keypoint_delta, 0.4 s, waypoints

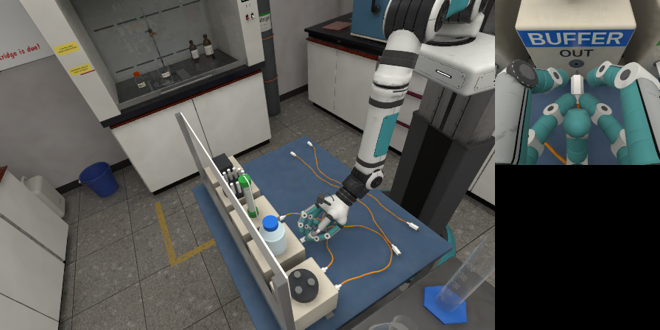R 69 715 445, -74 57 -36, 16 67 73, 24, tips 0 -28 146, 27 -9 147, 5 9 147, 12 -17 93, -10 -1 147. Base. Camera 775, -12 66 75, 98 18 0

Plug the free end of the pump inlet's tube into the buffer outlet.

R490499495502504504501498497t500500500i500500500m495496497r500500500l506504496 B500500500
